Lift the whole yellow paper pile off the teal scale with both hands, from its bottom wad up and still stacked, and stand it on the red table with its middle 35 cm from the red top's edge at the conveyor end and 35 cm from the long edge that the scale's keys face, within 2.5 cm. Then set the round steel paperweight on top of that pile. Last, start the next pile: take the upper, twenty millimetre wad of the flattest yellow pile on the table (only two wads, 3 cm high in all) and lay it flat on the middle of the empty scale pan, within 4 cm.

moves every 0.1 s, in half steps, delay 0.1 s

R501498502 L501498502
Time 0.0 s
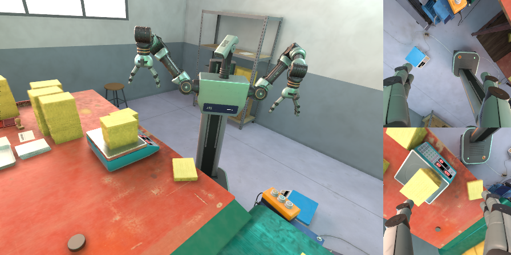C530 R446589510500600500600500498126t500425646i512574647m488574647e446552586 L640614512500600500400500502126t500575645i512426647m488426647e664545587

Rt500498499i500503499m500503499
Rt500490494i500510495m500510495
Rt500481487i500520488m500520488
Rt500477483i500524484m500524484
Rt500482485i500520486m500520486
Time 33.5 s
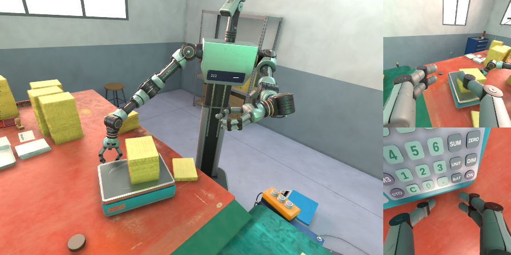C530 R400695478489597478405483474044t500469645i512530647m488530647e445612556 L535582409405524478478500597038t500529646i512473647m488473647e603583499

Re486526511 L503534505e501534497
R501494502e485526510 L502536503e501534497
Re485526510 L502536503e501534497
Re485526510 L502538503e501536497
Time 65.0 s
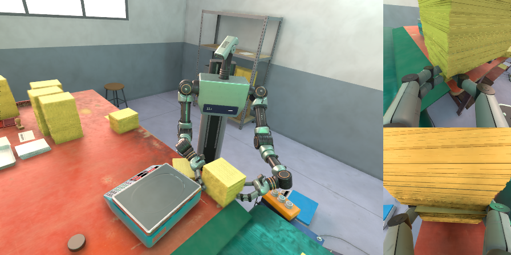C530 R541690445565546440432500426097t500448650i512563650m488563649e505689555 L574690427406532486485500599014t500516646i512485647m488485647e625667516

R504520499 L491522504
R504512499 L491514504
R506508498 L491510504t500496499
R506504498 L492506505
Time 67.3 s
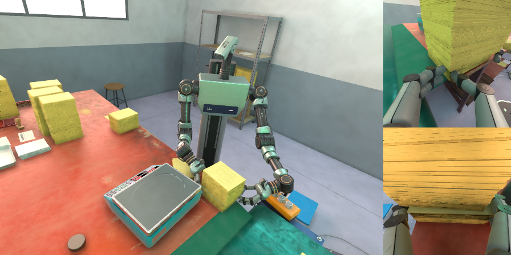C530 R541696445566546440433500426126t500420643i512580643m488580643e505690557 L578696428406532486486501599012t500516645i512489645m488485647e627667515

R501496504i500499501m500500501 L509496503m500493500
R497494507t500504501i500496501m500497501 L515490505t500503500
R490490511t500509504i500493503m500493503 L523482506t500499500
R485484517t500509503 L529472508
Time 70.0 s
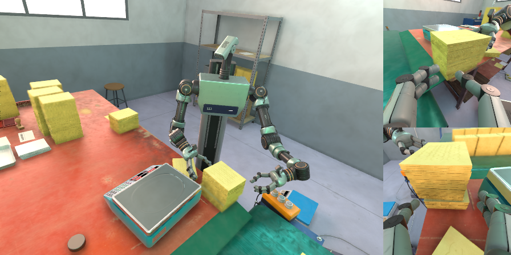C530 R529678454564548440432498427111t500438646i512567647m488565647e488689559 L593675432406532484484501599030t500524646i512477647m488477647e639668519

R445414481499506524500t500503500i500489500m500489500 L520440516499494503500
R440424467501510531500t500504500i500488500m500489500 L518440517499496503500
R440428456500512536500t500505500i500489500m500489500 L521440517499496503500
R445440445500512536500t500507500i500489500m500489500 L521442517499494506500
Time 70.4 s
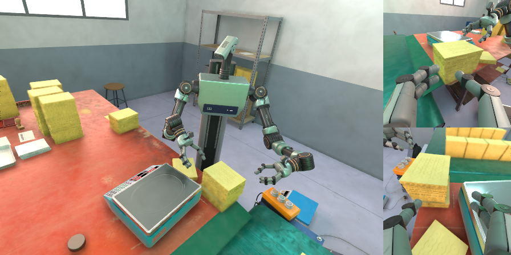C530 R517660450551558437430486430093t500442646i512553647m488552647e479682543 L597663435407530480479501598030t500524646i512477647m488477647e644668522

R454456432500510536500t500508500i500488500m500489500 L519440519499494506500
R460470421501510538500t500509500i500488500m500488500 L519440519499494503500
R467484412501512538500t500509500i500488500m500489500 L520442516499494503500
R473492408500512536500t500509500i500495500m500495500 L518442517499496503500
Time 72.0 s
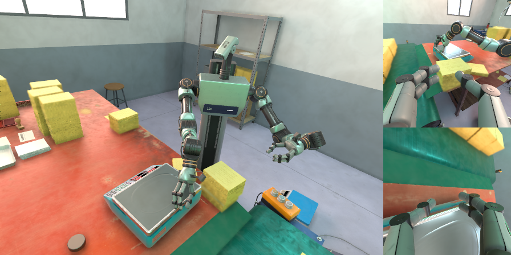C530 R506668386491573433442441444044t500469645i512530646m488530647e507646503 L607637441408526472471500596030t500524646i512477647m488477647e658663526

R494534483
R495532484
R494530487
R495526489
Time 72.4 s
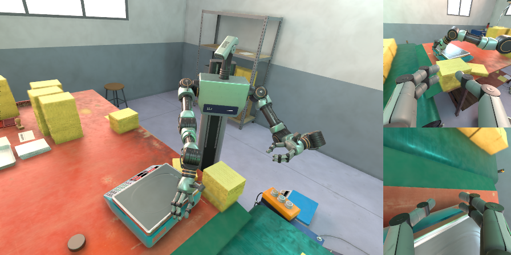C530 R506676382490573432442440444045t500468645i512530647m488531647e506641501 L606637442408526472471500596030t500524646i512477647m488477647e658663526

R496518493
R497510499
R498504504
R498498504
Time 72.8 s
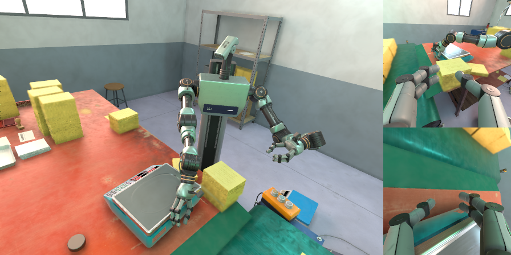C530 R505681379490573432442440444045t500468645i512530647m488531647e506635499 L607637442408526472471500596030t500524646i512477647m488477647e658663526

hold
hold
hold
hold
R495498508
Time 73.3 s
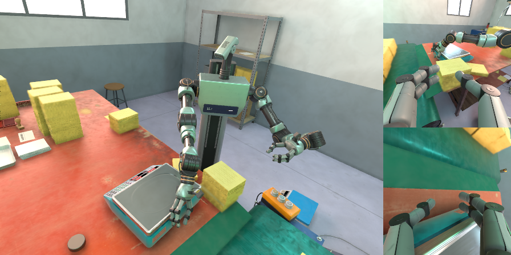C530 R505681379490573432442440444045t500468645i512530647m488531647e506634498 L607637442408526472471500596030t500524646i512477647m488477647e658663526

R494498509
R489498512
R485496514500502500500
R478498514
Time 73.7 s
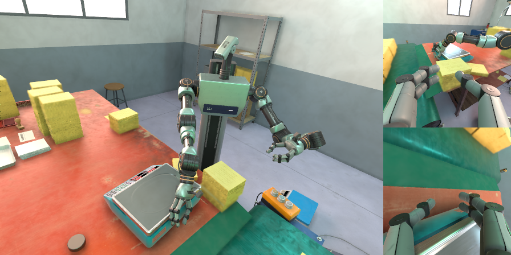C530 R504681380490573432442440444045t500468645i512530647m488531647e505637499 L607637442408526472471500596030t500524646i512477647m488477647e658663526

R470498510499504498500
R459498507499506498500
R447500506499506498500 L495496503500500500500
R434502505499508498500
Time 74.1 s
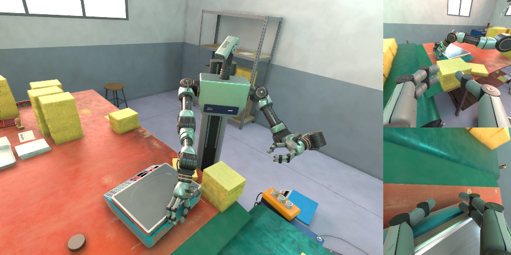C530 R501681380488573432439441447045t500468645i512530647m488530647e504640500 L608637441408526471471500596030t500524646i512477647m488477647e659663526

R425506506497508499500
R418512510498510497500m500503500
R412516512499512496500m500505500
R413516513499514496500m500506500
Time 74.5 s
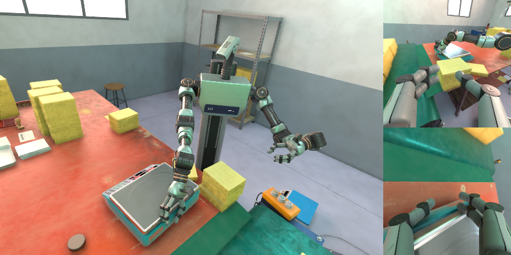C530 R494679379484571432436440452043t500468645i512530647m488526646e501638499 L608637441408525472471500596030t500524646i512477647m488477647e658664526

R418516513498514497500m500507501
R428516514498512497500
R429518513501512497500t500501501m500506501
R423520517499512496500m500507501
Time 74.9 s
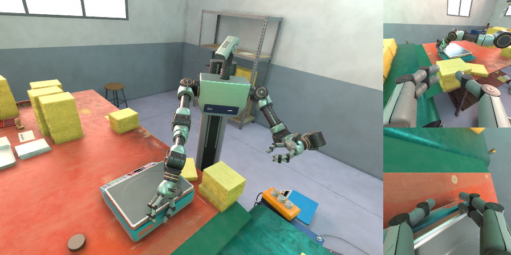C530 R483678379479570432431440459044t500468645i512530647m488528646e497636499 L607637441408525472471500596030t500524646i512477647m488477647e658664526

R416520521499514496500m500508501
R414522525499516496500t500501500
R424522523499514496500m500507501
R445520519501510497500
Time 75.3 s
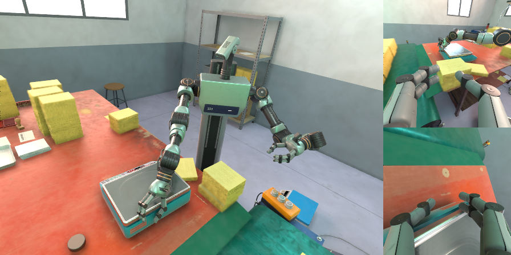C530 R473678379474569433427440466045t500468646i512530647m488531647e493633498 L607637441408525472471500596030t500524646i512477647m488477647e658664526

R457520518
R463520520501504497500t500500499 L495498503
Rm500504501 L491496504
hold
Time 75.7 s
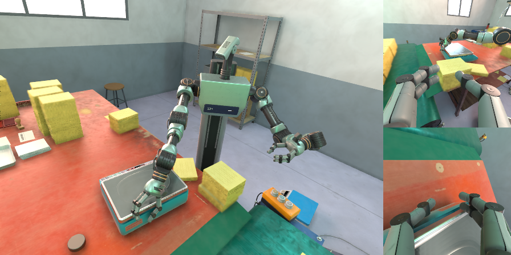C530 R469678379472569433426440470045t500469646i512530647m488532647e492633498 L607637441408525472471500596030t500524646i512477647m488477647e658664526

Rm500503501
Rm500502500
Rm500501500
Rm500500499
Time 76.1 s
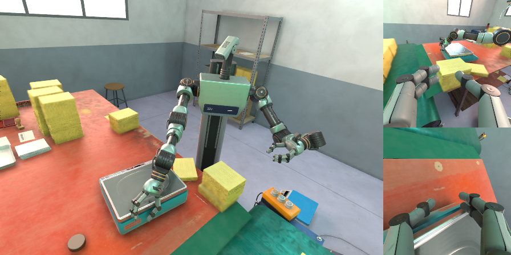C530 R467678380472569434425441470046t500468645i512530647m488533647e491633499 L607637442408526472471500596030t500524646i512477647m488477647e658664526

hold
R475520516m500499500
R467520519502504499500
R454524525504508499500
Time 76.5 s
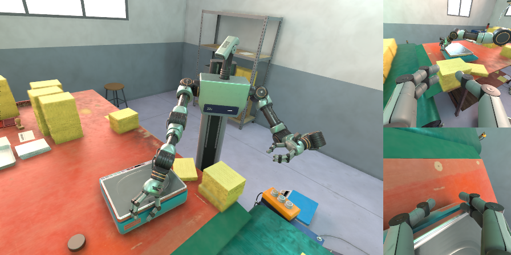C530 R467678380472569433425441470046t500468645i512530647m488533646e491634499 L607637441408526472471500596030t500524646i512477647m488477647e658664526

R440526532504510499500m500499500
R425528539504514499500 L493496504
R413532547507518500500t500500501 L491494504
R408532553510518501500 L489494505
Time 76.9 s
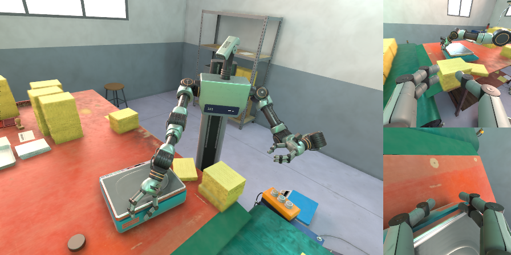C530 R463678381468569435425440473044t500468645i512530647m488529646e490635499 L608637441408525471470500596030t500524646i512477647m488477647e658664526

R417532552512516500500m500502501
R424530552511514502500t500501500
R432528549511514502500
R436528551511514502500 L495496503
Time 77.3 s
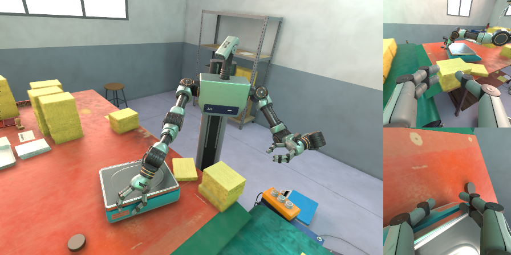C530 R449679388459572444423440478046t500468646i512530647m488531647e486636500 L607637441408526472471500596030t500524646i512477647m488477647e658664526

R428528559513514501500
R426526562512514500500
R427526567512514500500m500499500 L491492508
R429524567511514498500
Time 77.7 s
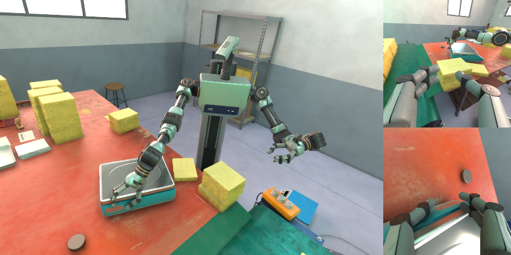C530 R441680394453575454423440481046t500468646i512530647m488532647e483636501 L607638441408525472471500596030t500524646i512477647m488477647e658664526

R432522568509514496500
R437520568509512496500m500498499
R439518568508512495500m500497499
R444516568507512496500
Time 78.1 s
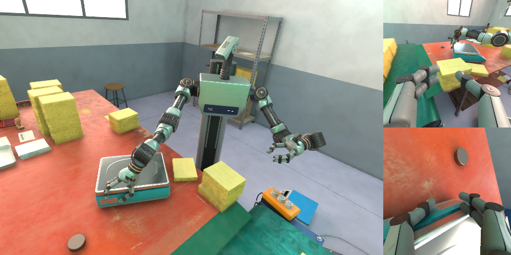C530 R431681404449579465420442485046t500468646i512530647m488533647e479639503 L607637441408526472471500596030t500524646i512477647m488477647e659664526

R445514569507512496500t500501499
R448512570506510494500m500496500
R449510572503510493500
R451508572501512494500m500496500
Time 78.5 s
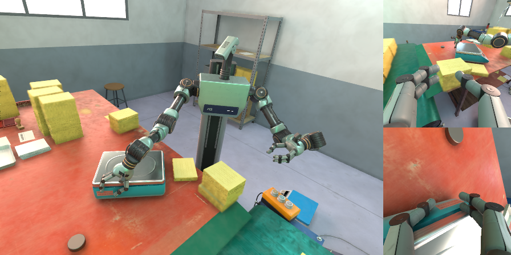C530 R423681413448581474417444491045t500469645i512530647m488532646e474643506 L607637441408526472471500596030t500524646i512477647m488477647e659663526

R454508573501512494500
R457508573502510492500t500500501m500496500
R461508573500510493500
R461508576501512494500
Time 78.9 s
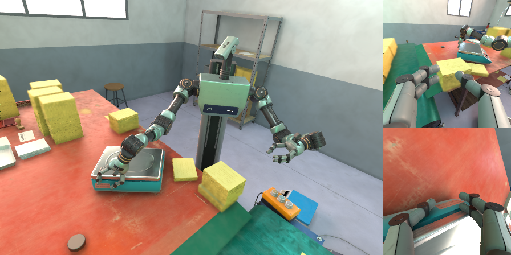C530 R416681423448583479415447500045t500469645i512530647m488531647e469649511 L607637441408526472471500596030t500524646i512477647m488477647e659663527

R464510576502512496500
R466510577501514497500
R470510579499514496500
R473508580499512496500t500500499
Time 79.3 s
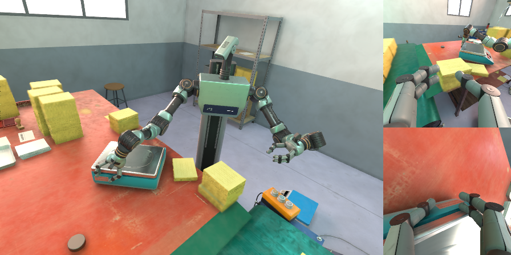C530 R411681434447584485415448509045t500468646i512530647m488530647e463653517 L607637441408526472471500596030t500524646i512477647m488477647e659663526

R475508578499512496500
R477508579499514496500
R479508578501514497500t500499500
R483508576501512497500m500498500
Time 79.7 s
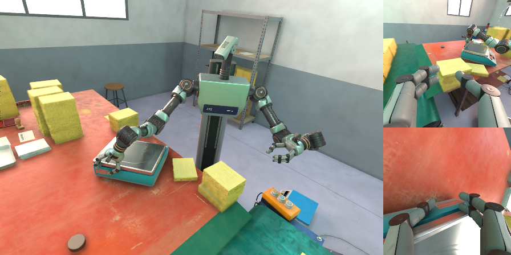C530 R406681445447584490416449518044t500469645i512530647m488530646e457657525 L606637441408526472471500596030t500524646i512477647m488477647e659663526

R487508568499510496500
R491508556499506496500m500499500
R495508544498504497500
R497508533
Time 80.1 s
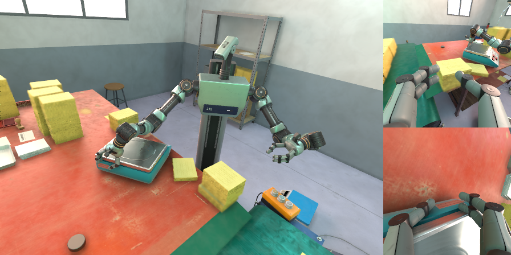C530 R403681455447585495417450525045t500468645i512530647m488530646e451658532 L606637441408526472471500596030t500524646i512477647m488477647e659663526

Rm500499500
hold
Rt500500501
hold
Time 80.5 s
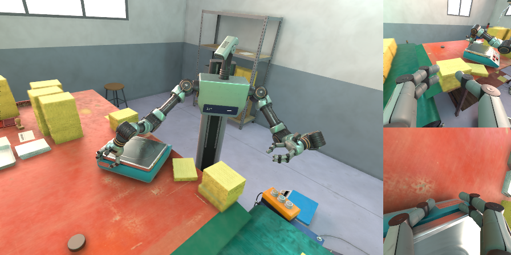C530 R403681457447585496418450527045t500468645i512530647m488530646e450659533 L606637441408526472471500596030t500524646i512477647m488477647e659663526

hold
R500508512499496498500t500501500m500499500
R499508510
R497504507m500499501
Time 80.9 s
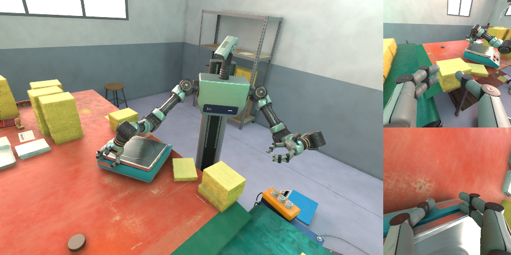C530 R403681458447585496418450527046t500468646i512530647m488530646e450659534 L606637441408526472471500596030t500524646i512477647m488477647e659663526

R497500499
R498494489499494498500
R500484478497490499500
R514474474497482499500m500500499
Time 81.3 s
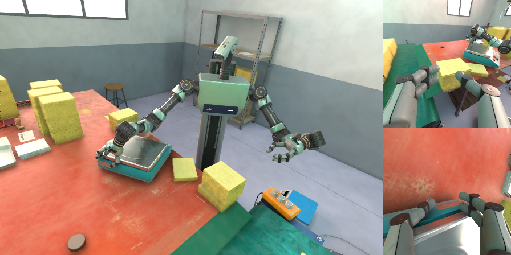C530 R403681457448585496417451526045t500468646i512530647m488530647e451658532 L606637442408526472471500596030t500524646i512477647m488477647e658663526

R531468478497476499500 L501500502
R543464482496468501500m500501500
R549462487496464501500m500501500
R552460492496462498500
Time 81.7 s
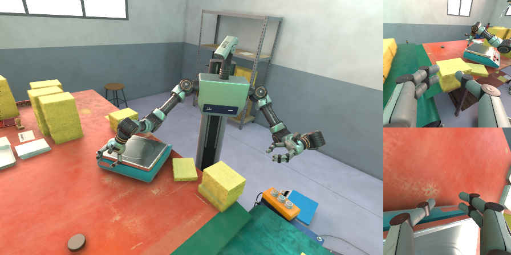C530 R408674451450585486414451512045t500468646i512530647m488530646e451658531 L606637441408526472471500596030t500524646i512477647m488477647e658663526

R554460491496462498500
R553462489497460499500 L501498502
R553462489497460499500
R554460488496460498500
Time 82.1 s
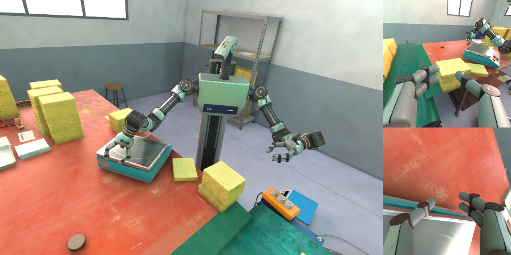C530 R420667449457585470413452488045t500468646i512530647m488530647e450659534 L606637442408526472471500596030t500524646i512477647m488477647e658663526

R556462490496460498500
R558468493496462498500
R564476499496462501500
R572490508492462503500
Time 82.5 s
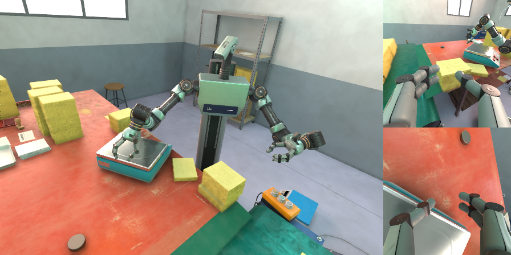C530 R432659446468584457420452465045t500468646i512530647m488530647e449658534 L606637442408526472471500596030t500524646i512477647m488477647e658663526

R580504517492462503500
R589516523491462504500
R594522527491462504500
R595526529489462505500
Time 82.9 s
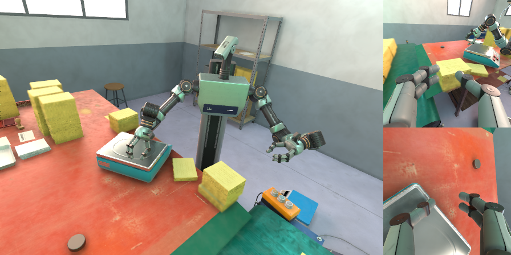C530 R449659448479581445434447447045t500468646i512530647m488530647e448663541 L606637442408526472471500596030t500524646i512477647m488477647e658663526

R592526528489462505500
R583528525492464505500
R574530521497464507500
R549536513505470511500
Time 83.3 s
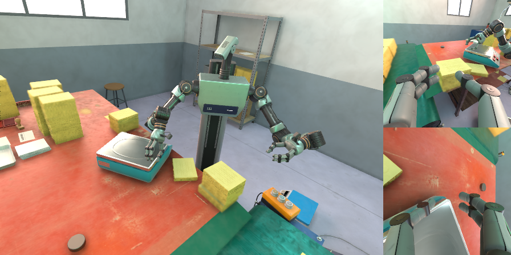C530 R469665453493576435453440435045t500468646i512530647m488530647e452671550 L606637442408526472471500596030t500524646i512477647m488477647e658663526

R525542505511474517500
R506548498516478521500
R492548495517480522500
R487548494517482522500
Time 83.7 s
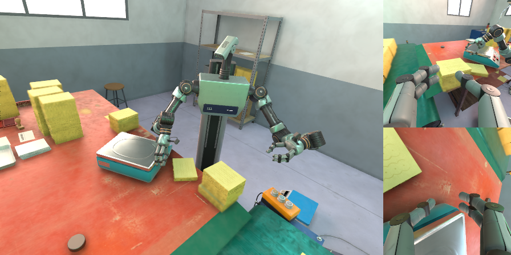C530 R476674455497579439474441424045t500468646i512530647m488530647e462678550 L606637442408526472471500596030t500524646i512477647m488477647e658663526

R488542496518486520500
R492530498511490514500
R494518499508494509500
R496508501503498505500
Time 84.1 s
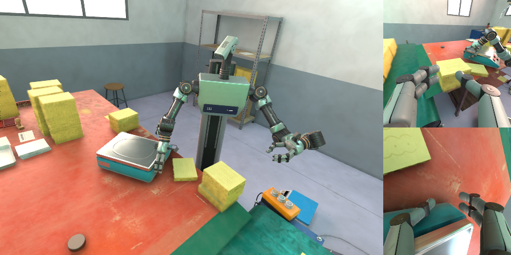C530 R474684454491585448491448415045t500468646i512530647m488530647e469680548 L606637442408526472471500596030t500524646i512477647m488477647e658663526

hold
hold
R501498502500500500500
R501498502
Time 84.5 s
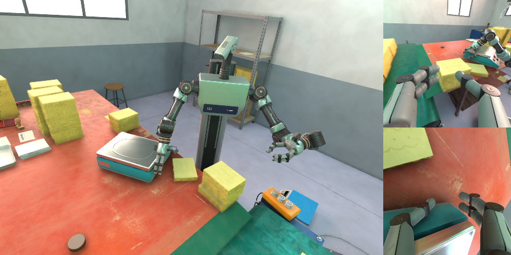C530 R473685453490586450493449414045t500468646i512530647m488530647e470681547 L606637442408526472471500596030t500524646i512477647m488477647e658663526

hold
R496498505
R494498509
R489498512
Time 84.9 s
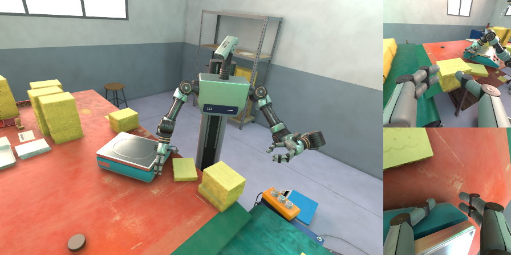C530 R473685454490586450493449414045t500468646i512530647m488530647e470681547 L606637442408526472471500596030t500524646i512477647m488477647e658663526

R483498514
R475498516500502500500
R463498517500502500500
R450498516500504500500t500497499
